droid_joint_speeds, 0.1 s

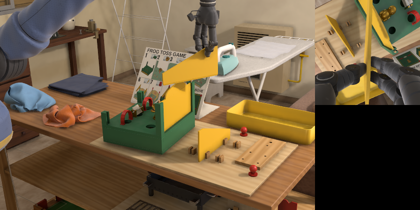R joints -7 129 -10 91 -68 40 57, 587 -800 382, 5 4 -100, 75 66 6, 0, tips 0 -11 176, 15 11 178, -15 11 177. Torso joints 659. Base. Camera -1088 -1122 807, 89 28 -35, 29 -96 -4

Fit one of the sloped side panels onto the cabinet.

[-0.13, -0.03, 0.43, 0.05, -0.18, -0.08, 1.26, 1.00, 0.000, 0.000, 0.000, 0.000, 0.000, 0.000, 0.000, 0.000, 0.000, -0.001, 0.000, 0.000, 0.00]
